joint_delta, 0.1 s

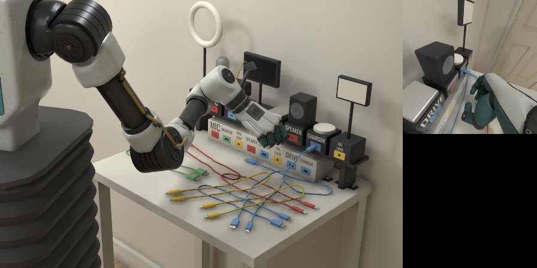R joints 18 19 81 -27 -92 120, 472 -499 101, 41 -22 -88, -47 -88 0, 10, tips 18 29 106, 17 65 108, 6 43 74, -10 41 65, -22 40 58. Torso joints 422. Base. Camera -1067 -713 809, 88 24 -41, 26 -96 1

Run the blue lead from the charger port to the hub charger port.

R535442429444540515501t500500500i500500500m500500500r500500501l500500501 B500500500
